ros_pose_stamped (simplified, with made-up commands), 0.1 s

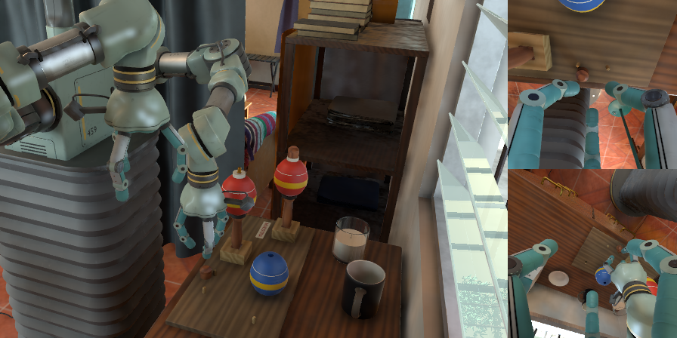R 388 -302 1236, 0 0 -100, 0 100 0, 96, tips 0 -56 146, 48 28 146, -49 28 147. L 436 -157 1019, 0 2 -100, 57 -82 -1, 38, tips 0 27 147, 23 -14 146, -23 -14 147. Base. Camera 738 -867 1570, -25 87 -44, 95 30 5
right_pose: {position: {x: 0.3883, y: -0.3021, z: 1.2362}, orientation: {x: 0.000, y: -1.000, z: -0.001, w: 0.000}}
right_gripper: {position: 0.0959}
right_thumb: {thumb_x: 0.0000, thumb_y: -0.0561, thumb_z: 0.1465}
right_index: {index_x: 0.0484, index_y: 0.0278, index_z: 0.1464}
right_middle: {middle_x: -0.0485, middle_y: 0.0279, middle_z: 0.1469}
left_pose: {position: {x: 0.4359, y: -0.1575, z: 1.0189}, orientation: {x: -0.954, y: -0.299, z: -0.004, w: 0.009}}
left_gripper: {position: 0.0383}
left_thumb: {thumb_x: 0.0000, thumb_y: 0.0271, thumb_z: 0.1467}
left_index: {index_x: 0.0235, index_y: -0.0136, index_z: 0.1464}
left_middle: {middle_x: -0.0235, middle_y: -0.0138, middle_z: 0.1467}
base: {forward: 0.0000, left: 0.0000, turn_left: 0.000}

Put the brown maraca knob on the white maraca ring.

right_pose: {position: {x: 0.3885, y: -0.3019, z: 1.2362}, orientation: {x: -0.001, y: -1.000, z: -0.002, w: 0.000}}
right_gripper: {position: 0.0963}
right_thumb: {thumb_x: 0.0000, thumb_y: -0.0558, thumb_z: 0.1465}
right_index: {index_x: 0.0482, index_y: 0.0273, index_z: 0.1463}
right_middle: {middle_x: -0.0489, middle_y: 0.0273, middle_z: 0.1467}
left_pose: {position: {x: 0.4328, y: -0.1424, z: 0.9930}, orientation: {x: -0.930, y: -0.369, z: -0.003, w: 0.002}}
left_gripper: {position: 0.0385}
left_thumb: {thumb_x: 0.0000, thumb_y: 0.0275, thumb_z: 0.1466}
left_index: {index_x: 0.0240, index_y: -0.0141, index_z: 0.1464}
left_middle: {middle_x: -0.0239, middle_y: -0.0140, middle_z: 0.1468}
base: {forward: 0.0001, left: 0.0001, turn_left: 0.000}
